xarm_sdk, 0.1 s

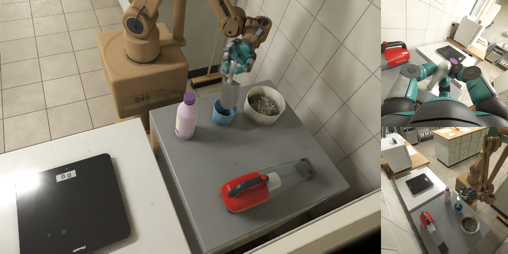R 442 183 277, 56 -83 -9, -83 -54 -16, 19, tips 0 -27 119, 15 8 115, -14 8 115. Camera 949 -234 858, -47 29 -83, 38 92 10
arm.set_servo_cartesian([441.8, 182.7, 276.6, -119.7, -79.1, -116.8])
arm.set_gripper_position(124)
arm.move_thumb(0.0, -27.1, 118.8)
arm.move_index(14.6, 8.4, 115.1)
arm.move_middle(-14.1, 8.2, 114.9)

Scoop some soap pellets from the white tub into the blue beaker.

arm.set_servo_cartesian([421.6, 196.1, 270.0, -75.2, -77.2, -160.3])
arm.set_gripper_position(25)
arm.move_thumb(0.0, -9.8, 107.5)
arm.move_index(16.2, 0.4, 113.5)
arm.move_middle(-16.0, 0.1, 113.5)
